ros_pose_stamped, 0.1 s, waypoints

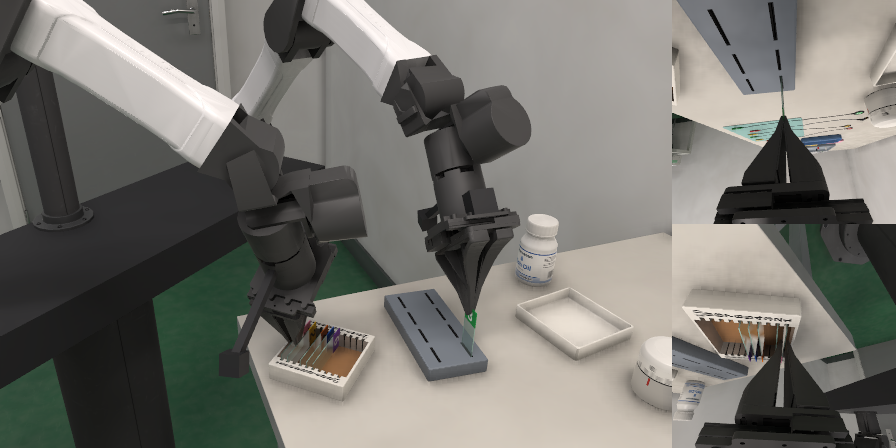R 417 -21 30, -9 48 -87, -99 -15 2, 4. L 588 90 78, 48 -43 -77, 68 74 1, 0. Camera 760 -473 457, -48 76 -44, 84 54 1
right_pose: {position: {x: 0.4175, y: -0.0208, z: 0.0305}, orientation: {x: -0.731, y: 0.634, z: 0.197, w: 0.159}}
right_gripper: {position: 0.0040}
left_pose: {position: {x: 0.5884, y: 0.0899, z: 0.0782}, orientation: {x: 0.342, y: 0.875, z: -0.120, w: 0.319}}
left_gripper: {position: 0.0000}

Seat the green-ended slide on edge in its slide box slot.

right_pose: {position: {x: 0.4168, y: -0.0214, z: 0.0332}, orientation: {x: -0.731, y: 0.635, z: 0.198, w: 0.156}}
left_pose: {position: {x: 0.5876, y: 0.0901, z: 0.0834}, orientation: {x: 0.345, y: 0.873, z: -0.121, w: 0.322}}
